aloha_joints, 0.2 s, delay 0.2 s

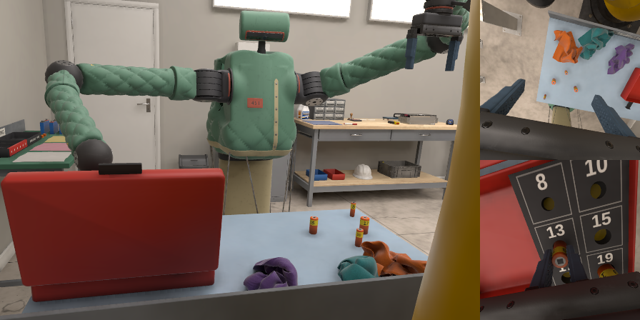R joints 101 73 -121 98 90 -69 24, 714 -599 92, 0 0 -100, -2 -100 0, 23. L joints 122 42 -103 91 113 -98 48, 806 234 553, 0 0 -100, 0 -100 0, 110. Torso joints 754. Base. Camera 1623 -450 504, -95 23 -22, 22 97 4
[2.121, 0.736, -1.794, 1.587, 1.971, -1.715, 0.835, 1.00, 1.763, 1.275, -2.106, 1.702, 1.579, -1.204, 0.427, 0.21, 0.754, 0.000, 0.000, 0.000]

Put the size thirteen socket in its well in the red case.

[2.122, 0.736, -1.794, 1.587, 1.971, -1.715, 0.835, 1.00, 1.747, 1.270, -2.106, 1.698, 1.574, -1.189, 0.429, 0.00, 0.754, 0.000, 0.000, 0.000]
